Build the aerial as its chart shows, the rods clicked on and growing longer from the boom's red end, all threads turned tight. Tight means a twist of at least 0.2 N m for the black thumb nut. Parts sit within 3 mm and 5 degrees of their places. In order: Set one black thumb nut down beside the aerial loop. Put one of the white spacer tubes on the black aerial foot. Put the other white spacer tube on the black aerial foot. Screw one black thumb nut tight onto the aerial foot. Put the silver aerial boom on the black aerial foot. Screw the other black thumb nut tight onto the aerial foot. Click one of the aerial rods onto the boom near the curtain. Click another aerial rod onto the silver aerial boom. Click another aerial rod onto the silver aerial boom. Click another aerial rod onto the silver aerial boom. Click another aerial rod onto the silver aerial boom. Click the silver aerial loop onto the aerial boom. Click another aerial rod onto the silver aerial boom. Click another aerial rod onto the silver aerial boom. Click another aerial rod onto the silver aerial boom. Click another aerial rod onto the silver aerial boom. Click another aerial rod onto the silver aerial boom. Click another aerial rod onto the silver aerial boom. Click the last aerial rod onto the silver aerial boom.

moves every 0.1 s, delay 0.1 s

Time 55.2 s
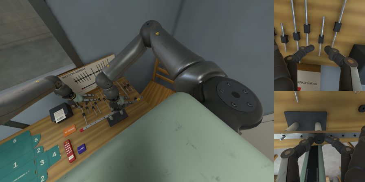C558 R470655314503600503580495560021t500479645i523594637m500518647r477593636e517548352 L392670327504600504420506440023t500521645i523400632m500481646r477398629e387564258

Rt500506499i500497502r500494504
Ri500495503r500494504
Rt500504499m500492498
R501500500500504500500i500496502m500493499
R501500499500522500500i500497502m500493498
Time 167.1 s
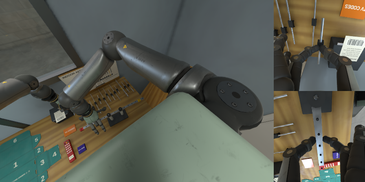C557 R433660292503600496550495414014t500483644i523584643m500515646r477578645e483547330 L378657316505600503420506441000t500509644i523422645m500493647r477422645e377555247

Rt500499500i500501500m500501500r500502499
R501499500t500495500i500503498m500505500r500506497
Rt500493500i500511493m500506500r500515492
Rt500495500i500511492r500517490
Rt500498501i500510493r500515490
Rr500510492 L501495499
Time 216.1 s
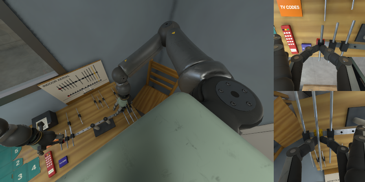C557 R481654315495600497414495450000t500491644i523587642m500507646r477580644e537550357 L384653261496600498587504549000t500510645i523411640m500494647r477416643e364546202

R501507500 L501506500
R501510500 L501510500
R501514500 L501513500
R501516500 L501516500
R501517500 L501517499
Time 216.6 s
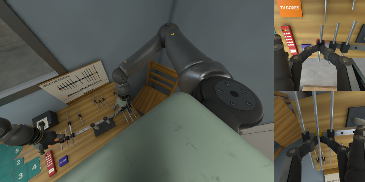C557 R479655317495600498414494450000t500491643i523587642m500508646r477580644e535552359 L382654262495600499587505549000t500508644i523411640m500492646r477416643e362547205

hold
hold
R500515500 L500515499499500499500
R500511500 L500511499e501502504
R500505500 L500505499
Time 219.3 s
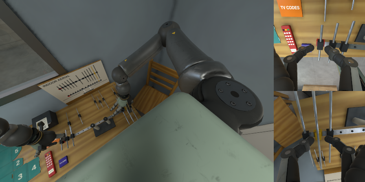C557 R481652315495600497414495450023t500479645i523602629m500520646r477598633e537549357 L384652261496600498587504549023t500521645i523398629m500480646r477399631e364545203

R496474510500499500500e505482500 L506484518
R489478525e506484500 L510491533500499500500
R483488540499498500500e504489499 L513502544
R479497548499498500500 L514509550500498500500
R478503549500498500500 L514512549
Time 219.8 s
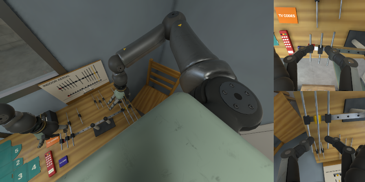C557 R476643326496600497415495448023t500479645i523602629m500520646r477598633e539542358 L387648274496600498587504550023t500521645i523398629m500480646r477399631e365543217

R478506547501498500500 L514512548500498500500
R479506546501498500500 L514512547
R479508546501498500500e481503498 L514513548501498500500e523509549
R479510546501498501500e478504497 L514513548
R480517544e475511496 L513512548501498501500
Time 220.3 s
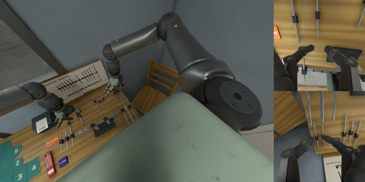C557 R462646354496600497417495445023t500479645i523602629m500520646r477598633e531543356 L395656303497600497585504553023t500521645i523398629m500480646r477399631e377549247

R483525539501499500500e471517495 L513513547
R487535529501498500500e470523494 L513513547500499500500
R491541519e475526492 L513513547500498500500
R497539509 L513514546
R500529503 L512514543501498501500
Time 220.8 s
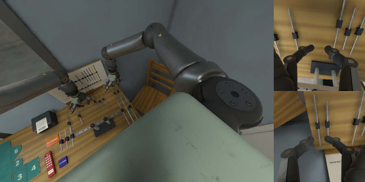C558 R455662370497600496418495443023t500479645i523602629m500520646r477598633e520552353 L401662327497600496583505555023t500521645i523398629m500480646r477399631e393555265

R501516499 L510514534
L507512523
L502506510
L500501501
hold
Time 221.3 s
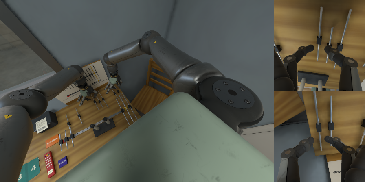C558 R454670370496600497418495443023t500479645i523602629m500520646r477598633e518557352 L405669343496600497582505557023t500521645i523398629m500480646r477399631e414564278

hold
L500499498
hold
hold
R500498498
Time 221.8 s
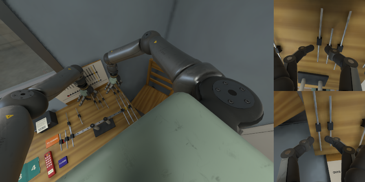C558 R455670370496600497418495443023t500479645i523602629m500520646r477598633e518557352 L405669344496600497582505557023t500521645i523398629m500480646r477399631e415565278

hold
hold
hold
R502507495500499500500 L500511493500499500500
R503515492500498500500 L501522489
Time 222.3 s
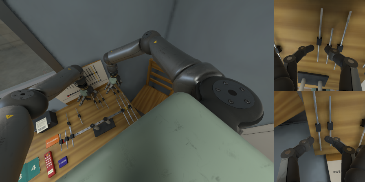C558 R454670370496600497418495443023t500479645i523602629m500520646r477598633e518557352 L405669344496600497582505557023t500521645i523398629m500480646r477399631e415565278

R502519493500498500500 L501524491
R500517497500498500500 L500517496500500500500
R501515498 L501509497
R501510499
R501506499
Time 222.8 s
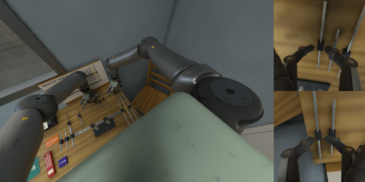C558 R455679368496600497420495440023t500479645i523602629m500520646r477598633e516563351 L405679341496600497582505557023t500521645i523398629m500480646r477399631e418572278

hold
hold
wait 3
L500499496
L499499495
hold
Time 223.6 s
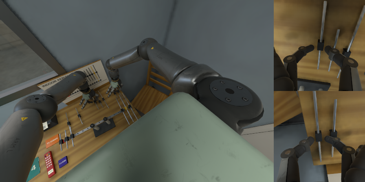C558 R455680368496600497420495440023t500479645i523602629m500520646r477598633e516564350 L405679341496600497582505557023t500521645i523398629m500480646r477399631e418572278

L500498496
hold
hold
L501499499
L502499500
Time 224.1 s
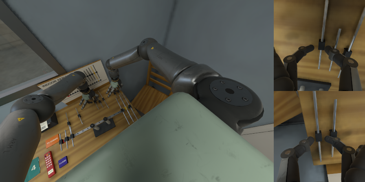C558 R455680368496600497420495440023t500479645i523602629m500520646r477598633e516564350 L405679341496600497582505557023t500521645i523398629m500480646r477399631e416571277

hold
hold
L500499497
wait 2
Rt500501500m500499500 Lt500499500m500501500r500498498
Rt500505500m500495500 Lt500495500m500505500
R500498498
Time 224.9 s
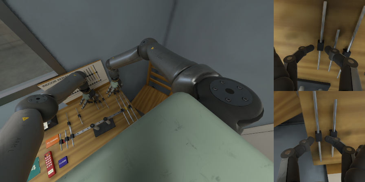C558 R455680368496600497420495440023t500479645i523602629m500520646r477598633e516564350 L405679341496600497582505557023t500521645i523398629m500480646r477399631e418572278

Rt500505500m500495500 Lt500495500m500505500
Rt500505500m500495500 Lt500495500m500505500
R500499499t500505500m500495500 Lt500495500m500505500
Rt500505500m500495500 Lt500495500m500505500
Rt500505500m500495500 Lt500495500m500505500
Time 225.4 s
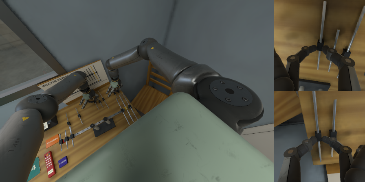C558 R455680368496600497420495440007t500486645i523602629m500512647r477598633e516564350 L405679341496600497582505557008t500514645i523398629m500488647r477400631e418572278

Rt500505500m500495500 Lt500495500m500505500
Rt500505500m500495500 Lt500495500m500506500
Rt500505500m500500499 Lt500495500
Rt500506497i500498502m500489495r500503497 Lt500494497i500502501m500511495r500499499
Rt500511494i500495504m500479489r500500499 Lt500488493i500504504m500521488r500502501
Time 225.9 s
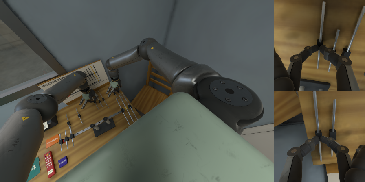C558 R455680369496600497420495440000t500492645i523602629m500509647r477598633e516564350 L405679342496600497582505557000t500508645i523398629m500492648r477400631e418572278

Rt500516490i500494505m500471483r500497503 Lt500483490i500506505m500529482r500505504
Ri500494505r500495504 Li500506505r500506505
Ri500494505r500496503 Li500506505r500504503
R501498499i500493505r500495503 L501498497i500507505r500503502
R501493499i500493504 L501491497i500507505r500503502
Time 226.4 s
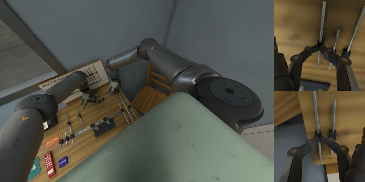C558 R455680368496600497420495440000t500492644i523595635m500508647r477593637e516564350 L405679342496600497582505557000t500508645i523405635m500493647r477408638e418572278

R500487499i500493504r500497502 L501481497
R499481498i500493504r500494503 L502467493i500505503r500503502
R500480498i500493504 L505458488
R500487498i500493504 L510456479500501499500i500504502
Ri500493503r500495502 L516461469500502498500i500504502
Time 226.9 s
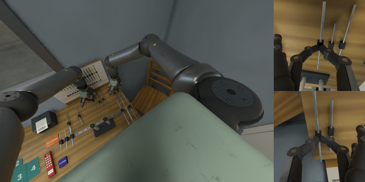C558 R455674368496600497420495440000t500492644i523584642m500508647r477585642e518560352 L406667339496600497582505557000t500508645i523413641m500493647r477412640e407561275

Rr500495503 L521469461501502498500
L525477456501502499500i500504502
L527484454500502499500
L527487454500502498500e481486481
R501499499e496502499 L527489453500502498500i500503501e485486484
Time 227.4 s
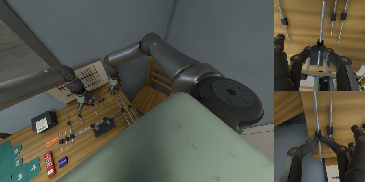C558 R455673368496600497420495440000t500492644i523577645m500508647r477579645e518559352 L418652320497600499584503555000t500508645i523419644m500493647r477412641e388550261

Re496499499 L527489453500502498500e486491486
L528490453500502498500
L526492455500502499500
L521497463500502499500
L515501474
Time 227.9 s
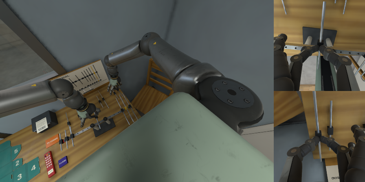C558 R455673368496600497420495440000t500492644i523577645m500508647r477579645e518559352 L432646295499600500586500552000t500508645i523422645m500493647r477412641e381545253

L508502486
hold
L501500499
hold
hold
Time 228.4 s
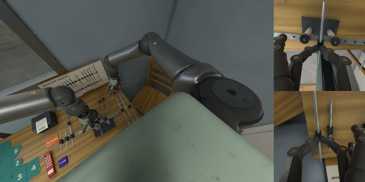C558 R455673368496600497420495440000t500492644i523577645m500508647r477579645e518559352 L436647288500600500586500551000t500508645i523422645m500493647r477412641e380546252

hold
L500499500
L500500501
hold
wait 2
L500503500499501502500
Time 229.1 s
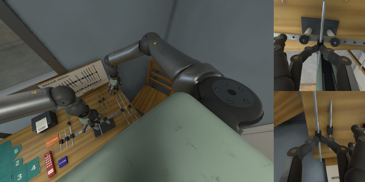C558 R455673368496600497420495440000t500492644i523577645m500508647r477579645e518559352 L436647289500600500586500551000t500508645i523422645m500493647r477412641e380546252

L500507502498501504500
L500509502498501504500
L500508501
L501507499
L501505498
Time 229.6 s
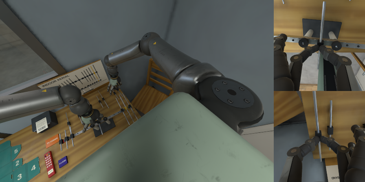C558 R455673368496600497420495440000t500492644i523577645m500508647r477579645e518559352 L435651289496600497587505549000t500508645i523422645m500493647r477412641e383548256

L500504499
L500504499
L501506499
L501510499
L500514499
